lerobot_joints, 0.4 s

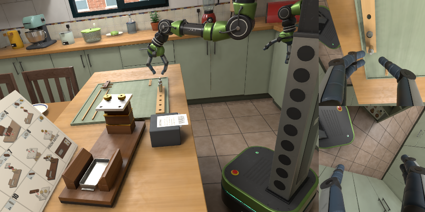R joints 2 -53 126 0 -89 1, 151 -224 954, 42 -2 -91, 91 -4 42, 126, tips 0 -75 146, 12 74 147, -12 74 147. L joints 23 -1 98 -13 -59 -159, 477 411 980, 0 0 -100, 76 65 0, 31, tips 0 24 145, 12 -23 147, -12 -23 147. Torso joints 835. Base. Camera -450 1103 1386, 72 -52 -47, -63 -77 -11
{"right_j1.pos": 2.1, "right_j2.pos": -52.8, "right_j3.pos": 126.1, "right_j4.pos": 0.2, "right_j5.pos": -88.5, "right_j6.pos": 0.7, "right_grip.pos": 100, "right_thumb_x.pos": 0.0, "right_thumb_y.pos": -74.9, "right_thumb_z.pos": 145.6, "right_index_x.pos": 11.5, "right_index_y.pos": 73.7, "right_index_z.pos": 146.7, "right_middle_x.pos": -11.5, "right_middle_y.pos": 73.7, "right_middle_z.pos": 146.7, "left_j1.pos": 22.7, "left_j2.pos": -1.5, "left_j3.pos": 98.1, "left_j4.pos": -13.2, "left_j5.pos": -58.7, "left_j6.pos": -159.4, "left_grip.pos": 24, "left_thumb_x.pos": 0.0, "left_thumb_y.pos": 24.3, "left_thumb_z.pos": 145.1, "left_index_x.pos": 11.5, "left_index_y.pos": -23.4, "left_index_z.pos": 146.9, "left_middle_x.pos": -11.5, "left_middle_y.pos": -23.2, "left_middle_z.pos": 146.7, "t1.pos": 835.5, "forward.pos": 0.0, "left.pos": 0.0, "turn_left.pos": 0.0}

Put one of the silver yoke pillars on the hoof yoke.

{"right_j1.pos": 2.0, "right_j2.pos": -52.8, "right_j3.pos": 126.1, "right_j4.pos": 0.2, "right_j5.pos": -88.5, "right_j6.pos": 0.8, "right_grip.pos": 100, "right_thumb_x.pos": 0.0, "right_thumb_y.pos": -74.8, "right_thumb_z.pos": 145.6, "right_index_x.pos": 11.5, "right_index_y.pos": 73.6, "right_index_z.pos": 146.8, "right_middle_x.pos": -11.5, "right_middle_y.pos": 73.6, "right_middle_z.pos": 146.8, "left_j1.pos": 23.0, "left_j2.pos": -1.5, "left_j3.pos": 97.4, "left_j4.pos": -12.7, "left_j5.pos": -58.0, "left_j6.pos": -159.8, "left_grip.pos": 24, "left_thumb_x.pos": 0.0, "left_thumb_y.pos": 23.5, "left_thumb_z.pos": 144.3, "left_index_x.pos": 11.5, "left_index_y.pos": -23.3, "left_index_z.pos": 147.0, "left_middle_x.pos": -11.5, "left_middle_y.pos": -22.7, "left_middle_z.pos": 146.3, "t1.pos": 835.5, "forward.pos": 0.0, "left.pos": 0.0, "turn_left.pos": 0.0}
